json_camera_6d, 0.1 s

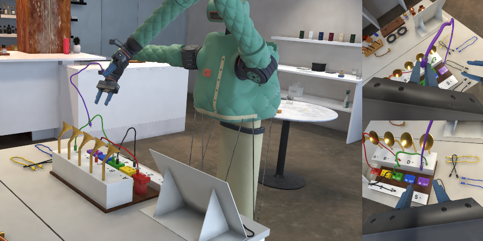R -418 -96 2067, -30 87 -39, -92 -15 36, 50. L -357 -220 1864, -68 73 -10, -2 12 99, 12. Base. Camera 780, 6 -97 -25
{"right": {"position": [-0.418, -0.096, 2.067], "rotation": [-0.260, -0.464, -0.847, -0.919, -0.149, 0.364], "gripper": 0.050}, "left": {"position": [-0.357, -0.220, 1.864], "rotation": [-0.737, -0.673, 0.065, -0.018, 0.116, 0.993], "gripper": 0.012}, "base": [0.000, 0.000, 0.000]}

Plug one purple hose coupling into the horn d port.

{"right": {"position": [-0.418, -0.096, 2.067], "rotation": [-0.260, -0.464, -0.847, -0.919, -0.150, 0.364], "gripper": 0.050}, "left": {"position": [-0.357, -0.220, 1.864], "rotation": [-0.736, -0.674, 0.064, -0.018, 0.115, 0.993], "gripper": 0.000}, "base": [0.000, 0.000, 0.000]}
